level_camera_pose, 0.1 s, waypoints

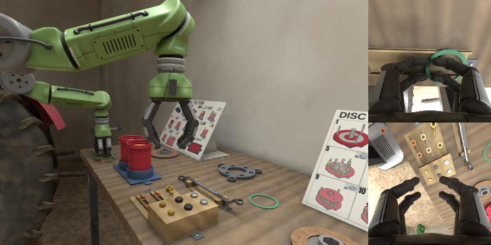R -30 110 480, -1 100 0, 99 1 16, 39, tips 18 -27 147, 18 27 146, -18 28 146, -18 -28 146. L -372 301 985, 0 100 0, 55 0 -84, 6, tips 18 12 130, 18 -10 130, -18 -12 130, -18 12 130. Base. Camera 1109, 0 14 99, 100 -2 0
R492527370499600500599501516039t500500500i500500500m500500500r500500500 L407575496500600500555500416006t500500500i500500500m500500500r500500500 B500500500

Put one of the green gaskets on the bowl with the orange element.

R492527370499600500599501517039t501501500m500501500r500499500 L407572496500600500555500416000t500498499i500504497m500505497r500495497
